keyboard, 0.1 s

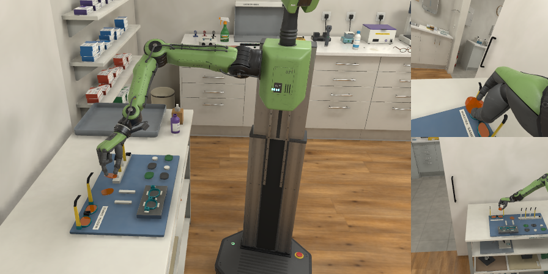R -328 727 1119, 0 92 -38, -69 -28 -67, 11, tips 15 28 124, 15 64 126, 7 45 63, -10 42 56. Base. Camera 915, 0 46 89, 100 -1 0

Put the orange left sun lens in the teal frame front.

> d7 f10 w8 k1 e4 x11
